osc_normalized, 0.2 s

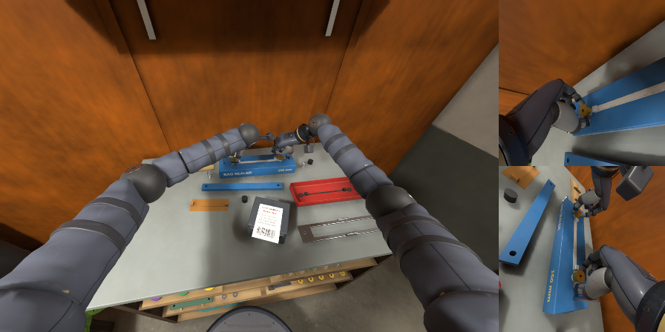R 706 -139 72, 20 0 -98, 30 95 6, 14, tips 15 26 124, 15 67 126, 6 43 74, -10 40 66, -22 39 59. L 685 67 73, -2 20 -98, -93 -36 -6, 13, tips 15 -27 124, 15 -67 126, 6 -43 74, -10 -40 66, -21 -39 59. Base. Head 0 43. Camera 134 -1 547, 73 0 -68, 0 -100 0

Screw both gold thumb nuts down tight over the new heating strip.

[-0.001, -0.004, -0.001, -0.011, 0.000, -0.023, 1.00, 0.001, 0.011, 0.000, 0.005, -0.007, -0.001, 0.001, -0.001, -0.009, 0.000, 0.000, 0.000, 0.000, 0.000, 0.000, -0.002, 0.002, -0.003, -0.005, 0.012, -0.027, 1.00, 0.001, -0.011, 0.000, 0.007, 0.019, -0.004, 0.000, 0.000, 0.000, 0.001, 0.001, -0.009, 0.000, 0.000, 0.000, 0.000, 0.000, 0.000, 0.000, 0.000]
